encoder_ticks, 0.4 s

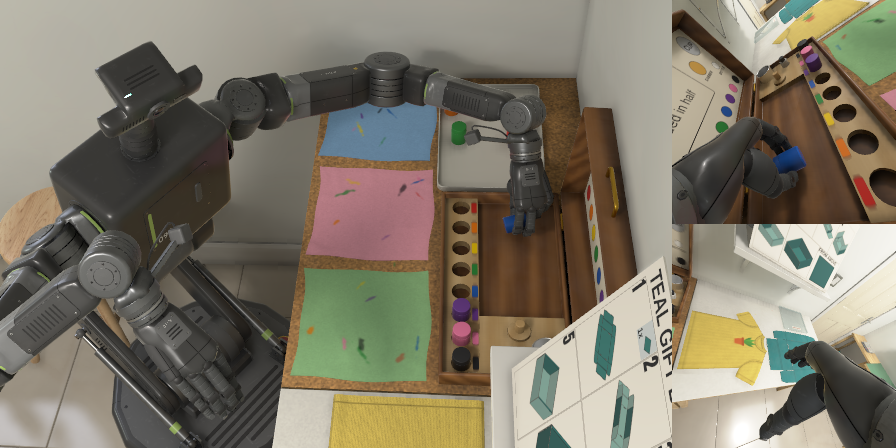R joints 135 56 -81 105 -89 98 -131, 476 -256 362, 0 0 -100, 100 0 0, 96, tips 15 -12 123, 21 106 124, 4 106 125, -13 107 122, -28 104 102. L joints 69 65 -48 67 101 -74 -49, 556 472 45, -4 -2 -100, -73 68 2, 28, tips 15 -24 124, 24 -67 126, 6 -67 125, -10 -41 56, -22 -41 51. Torso joints 171. Base. Camera 1087 -566 1433, -46 45 -77, 77 64 -8
3584,2685,1131,3238,1032,3158,553,96,15,-12,123,21,106,124,4,106,125,-13,107,122,-28,104,102,2830,2790,1505,2806,3199,1209,1489,28,15,-24,124,24,-67,126,6,-67,125,-10,-41,56,-22,-41,51,171,0,0,2048

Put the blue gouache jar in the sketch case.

3584,2684,1131,3238,1032,3158,553,96,15,-12,123,21,106,124,4,106,125,-13,107,122,-28,104,102,2782,2878,1482,3016,3072,1368,1638,14,17,-42,120,23,-59,123,6,-59,122,-10,-43,56,-21,-41,51,171,0,0,2048
